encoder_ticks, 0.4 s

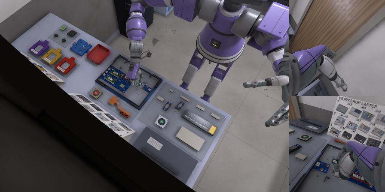R joints 13 73 -25 118 48 -32 49, 400 -265 49, 2 36 -93, 100 1 2, 9, tips 18 30 107, 18 62 108, 7 45 63, -10 43 55. L joints 85 49 -12 128 42 -101 120, 486 247 576, 79 -56 -24, -57 -82 5, 96, tips 15 12 123, 21 -106 124, 4 -106 125, -13 -107 122. Torso joints 500. Base. Camera 848 133 1089, -35 -28 -90, -58 81 -3
2191,2879,1762,3388,2597,1680,2609,9,18,30,107,18,62,108,7,45,63,-10,43,55,3012,2601,1907,3510,2529,895,3409,96,15,12,123,21,-106,124,4,-106,125,-13,-107,122,500,0,0,2048

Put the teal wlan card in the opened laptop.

2136,2897,1758,3350,2595,1763,2598,0,17,34,104,19,56,105,7,45,63,-10,42,56,3013,2601,1906,3510,2528,894,3410,96,15,12,123,21,-106,124,4,-106,125,-13,-107,122,500,0,0,2048
